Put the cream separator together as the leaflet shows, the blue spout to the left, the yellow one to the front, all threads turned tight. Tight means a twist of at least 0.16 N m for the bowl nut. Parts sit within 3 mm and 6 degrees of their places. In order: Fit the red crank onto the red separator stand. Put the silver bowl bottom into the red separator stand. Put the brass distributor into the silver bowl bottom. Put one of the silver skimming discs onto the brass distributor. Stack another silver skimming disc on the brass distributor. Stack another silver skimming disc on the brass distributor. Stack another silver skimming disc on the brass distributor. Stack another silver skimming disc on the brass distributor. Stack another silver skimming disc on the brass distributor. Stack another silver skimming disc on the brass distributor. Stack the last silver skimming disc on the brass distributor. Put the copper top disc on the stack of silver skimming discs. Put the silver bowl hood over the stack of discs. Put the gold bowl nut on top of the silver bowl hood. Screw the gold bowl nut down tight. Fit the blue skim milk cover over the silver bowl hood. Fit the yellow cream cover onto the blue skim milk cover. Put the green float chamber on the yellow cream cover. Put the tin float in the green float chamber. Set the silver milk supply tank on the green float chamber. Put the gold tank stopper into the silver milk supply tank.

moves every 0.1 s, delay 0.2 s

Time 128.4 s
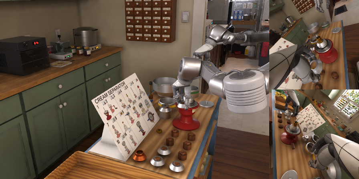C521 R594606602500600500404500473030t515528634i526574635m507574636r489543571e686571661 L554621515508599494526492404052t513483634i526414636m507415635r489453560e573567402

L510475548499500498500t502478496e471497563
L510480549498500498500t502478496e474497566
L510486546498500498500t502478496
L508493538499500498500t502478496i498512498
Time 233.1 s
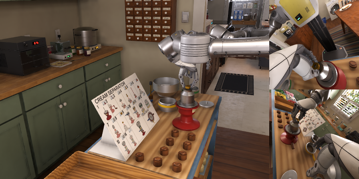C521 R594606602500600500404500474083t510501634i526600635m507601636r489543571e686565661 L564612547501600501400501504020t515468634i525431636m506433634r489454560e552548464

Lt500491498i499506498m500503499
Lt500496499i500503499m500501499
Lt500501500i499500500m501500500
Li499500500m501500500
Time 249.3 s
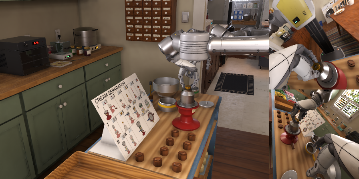C521 R594605602500600500404500474083t510501634i526600635m507601636r489543571e686565661 L565612547502600500400502509026t515472634i527429636m507431635r489454560e552547467

Lm500498500r500502505
Li499499500m500498501r500503507
Lt500499500r500503507
L500501497500490502500m500499500r500501506
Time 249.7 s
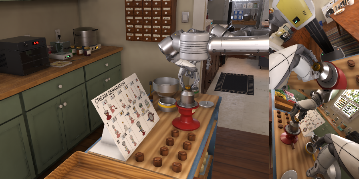C521 R594605602500600500404500474083t510501634i526600635m507601636r489543571e686565661 L565612547502600500400502509030t515474634i527426636m507428635r489455563e552547467

L499501495500478502500m500499500r500500504
L499500494500471502500r500499503
L499500495500468501500e500494481
L499500496501459500500e501489473
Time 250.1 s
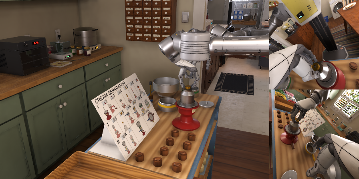C521 R594605602500600500404500474083t510501634i526600635m507601636r489543571e686565661 L564612546499600499401499489031t515473634i526426636m507426635r489457570e552546462

L499500498501448501500e503482467
L500500497502447501500
L501500497502453500500e505475480
L501500498503458500500
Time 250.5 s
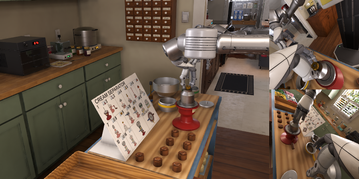C521 R594605602500600500404500474083t510501634i526600635m507601636r489543571e686565661 L564612546498600497426497433031t515473634i526426636m507425636r489456571e553541447

L500500499502461500500e504479494
L502501498502463500500
L502501498502464500500
L502501498502461501500
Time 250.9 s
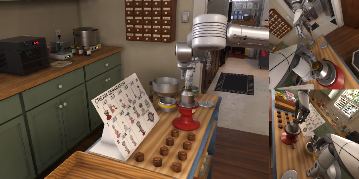C521 R594606602500600500404500474083t510501634i526600635m507601636r489543571e686565661 L564612545499600498477497403031t515473634i526425636m507425636r489456571e556531438

L501501498502452501500
L501501499502443501500e492543526
L500500500502438502500e490532546
L501500500501437502500
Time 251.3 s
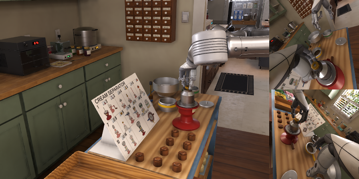C521 R594605602500600500404500474083t510501634i526600635m507601636r489543571e686565661 L565612545500600498538498407032t515473634i526425636m507425636r489456571e556542433

L501501500500438502500e492518574
L501500500500446502500e496505573
L501499499500468502500
L501499498499489502500
